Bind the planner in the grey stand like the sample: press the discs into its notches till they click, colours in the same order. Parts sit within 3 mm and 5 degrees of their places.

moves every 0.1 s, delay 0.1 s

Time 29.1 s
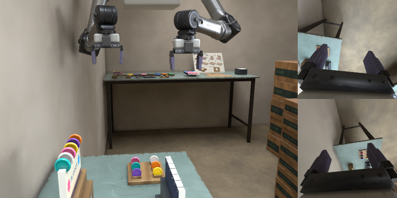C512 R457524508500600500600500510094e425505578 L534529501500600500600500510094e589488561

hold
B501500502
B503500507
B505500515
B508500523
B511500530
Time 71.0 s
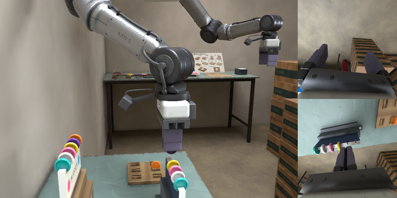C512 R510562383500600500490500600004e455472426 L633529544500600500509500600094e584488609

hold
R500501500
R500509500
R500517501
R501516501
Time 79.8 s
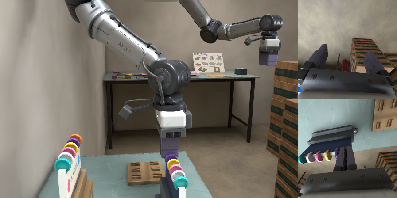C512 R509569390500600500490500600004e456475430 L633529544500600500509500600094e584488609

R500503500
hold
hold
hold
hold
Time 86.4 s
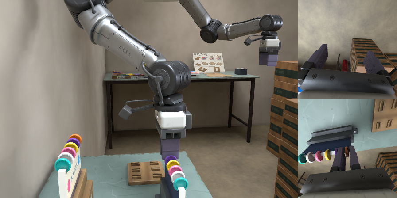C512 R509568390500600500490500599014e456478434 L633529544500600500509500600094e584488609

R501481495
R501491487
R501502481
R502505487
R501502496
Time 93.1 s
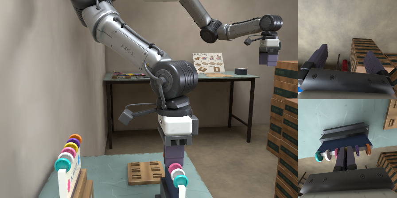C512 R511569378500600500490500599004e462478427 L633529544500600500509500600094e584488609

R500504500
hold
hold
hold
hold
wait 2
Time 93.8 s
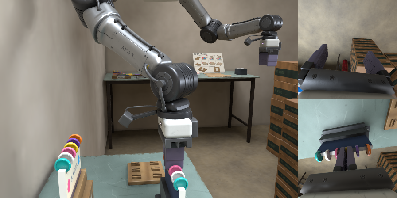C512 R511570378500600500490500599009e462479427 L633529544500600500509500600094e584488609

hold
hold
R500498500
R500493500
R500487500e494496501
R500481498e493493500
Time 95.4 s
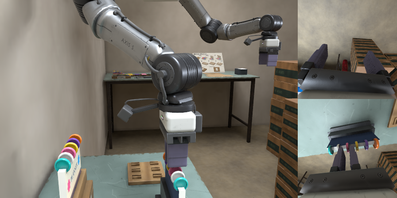C512 R511566371500600500490500599014e463477424 L633529544500600500509500600094e584488609

R500511501
R499506501
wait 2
R501500500500500500486
hold
R500500500
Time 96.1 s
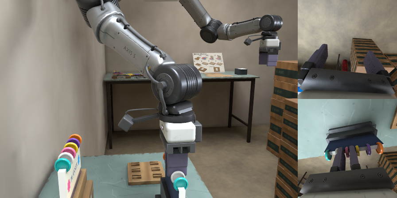C512 R511570372500600500490500599014e466479424 L633529544500600500509500600094e584488609

hold
hold
hold
hold
R500497500
R500495501
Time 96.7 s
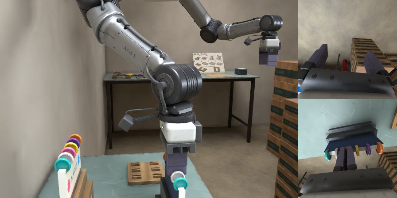C512 R511570372500600500490500599004e466479424 L633529544500600500509500600094e584488609

hold
hold
hold
R500503500
R500505500500500500510
R500503500
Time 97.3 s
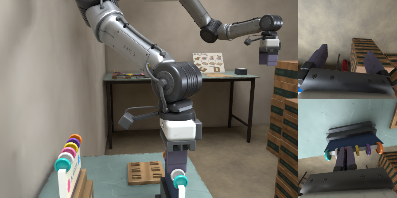C512 R511569372500600500490500599004e466479424 L633529544500600500509500600094e584488609

R500501500
hold
R500499500
R500493500
R500487500
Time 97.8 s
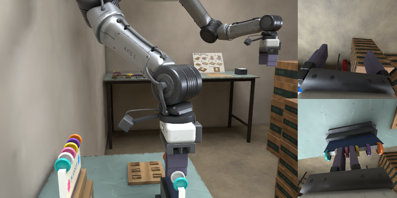C512 R511570372500600500490500599014e466479424 L633529544500600500509500600094e584488609

R500481498
R500481496
R501491489
R501502483
R501504488
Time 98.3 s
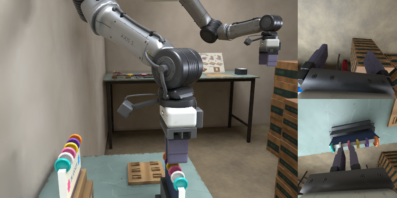C512 R511562369500600500490500599014e463476422 L633529544500600500509500600094e584488609

hold
hold
hold
R501508499
R501515499
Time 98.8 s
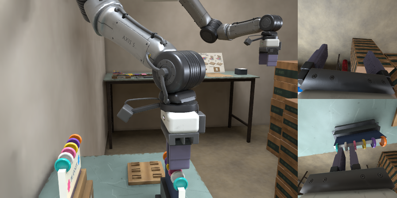C512 R511563366500600500490500599014e465476420 L633529544500600500509500600094e584488609

R501515500
R500511500
R499506500
R500502499
hold
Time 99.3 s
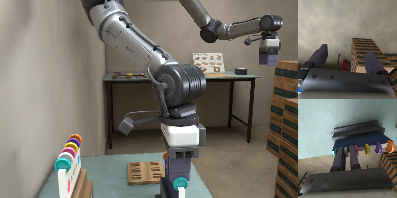C512 R512569366500600500490500599014e469479421 L633529544500600500509500600094e584488609

hold
R500500500500500500486
hold
hold
hold
hold
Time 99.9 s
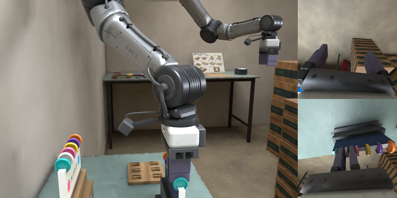C512 R512570366500600500490500599008e470479420 L633529544500600500509500600094e584488609

R500500501
hold
R500498500
R500496500
hold
R500498499
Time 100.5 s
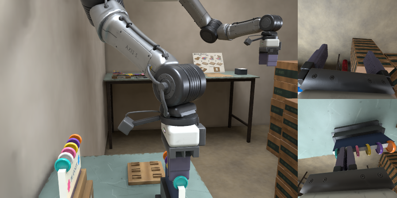C512 R512569366500600500490500599004e469479420 L633529544500600500509500600094e584488609

hold
hold
R500503500
R500505500500500500510
R500504500
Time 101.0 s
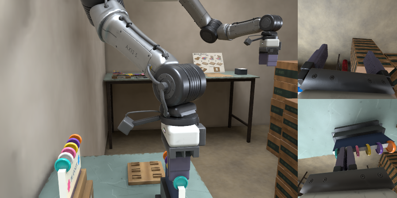C512 R512569366500600500490500599004e469479420 L633529544500600500509500600094e584488609

hold
hold
hold
hold
R500499500
R500493500
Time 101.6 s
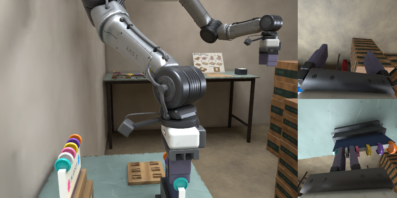C512 R512570366500600500490500599014e470479420 L633529544500600500509500600094e584488609

R500486500
R500481498
R500480495
R501490487
R502502481
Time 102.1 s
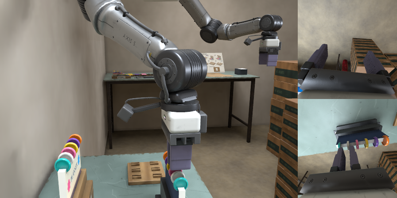C512 R512563365500600500490500599014e466475419 L633529544500600500509500600094e584488609

R502504486
hold
hold
hold
R501508500
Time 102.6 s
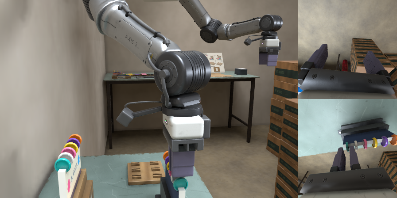C512 R512563359500600500490500599014e470476416 L633529544500600500509500600094e584488609

R501515500
R501516500
R500512500
R500506500
R500502501
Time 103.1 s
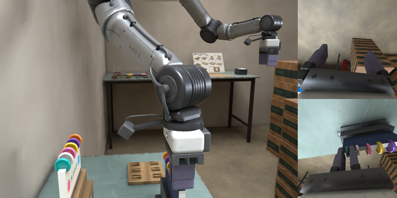C512 R512569359500600500490500599014e474479417 L633529544500600500509500600094e584488609

hold
hold
R500500500500500500486
hold
hold
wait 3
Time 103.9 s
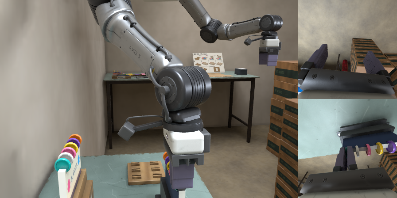C512 R512570360500600500490500599005e474479417 L633529544500600500509500600094e584488609

hold
R500497500
R500495501
hold
hold
hold
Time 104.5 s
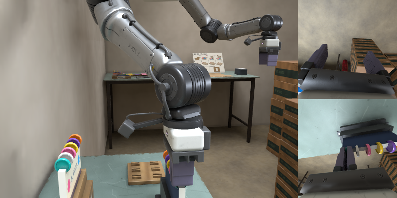C512 R512569360500600499490501599004e473478417 L633529544500600500509500600094e584488609

R500503500
R500505500501500500510
R500504500
hold
hold
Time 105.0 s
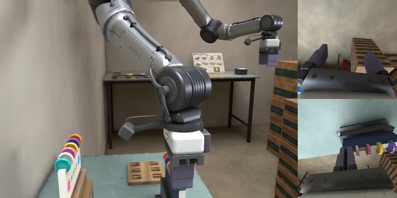C512 R512570360500600500490500599009e474479417 L633529544500600500509500600094e584488609

R500499500
R500493499
R500486500
R500480500
R500476500500500500540
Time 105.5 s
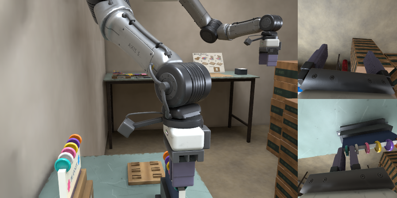C512 R512567360500600500490500599014e472478417 L633529544500600500509500600094e584488609

R500467499500500500540e482486500
R500460499500500500540
R500463500500500500540
R500471500500500500540
R500485500500500500540
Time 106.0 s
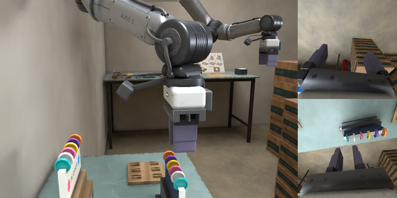C512 R512549360500600500490500599032e463469416 L633529544500600500509500600094e584488609

R500496500500500500540
R500500501500500500540
R500500501500500500535
hold
hold
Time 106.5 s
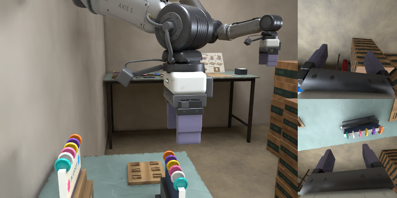C512 R512545360500600499490501599073e461467416 L633529544500600500509500600094e584488609

hold
hold
hold
hold
hold
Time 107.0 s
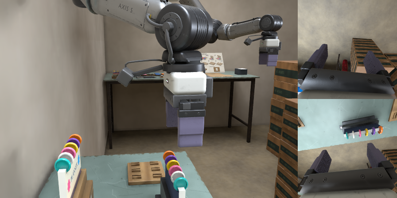C512 R512545360500600500490500599094e461467416 L633529544500600500509500600094e584488609

hold
hold
hold
hold
hold
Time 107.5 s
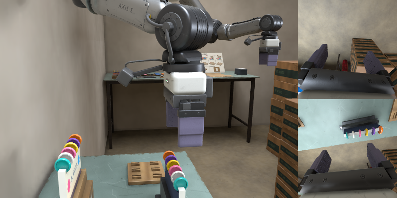C512 R512545360500600500490500599094e461467416 L633529544500600500509500600094e584488609

done
